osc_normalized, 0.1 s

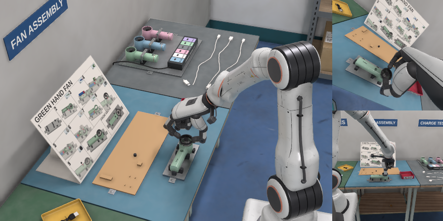R 431 -325 861, 0 0 -100, 99 -12 0, 25, tips 23 34 156, 24 96 157, 9 64 89, -14 60 80, -31 59 73. Base. Camera 152 858 2018, 22 -73 -64, -96 -26 -2

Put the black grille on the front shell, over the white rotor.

[0.003, -0.001, -0.009, 0.002, -0.007, 0.000, 0.85, 0.000, 0.000, 0.000, 0.000, 0.000, 0.000, 0.000, 0.000, 0.000, 0.000, 0.000, 0.000, 0.000, 0.000, 0.000, 0.000, 0.000, 0.000]
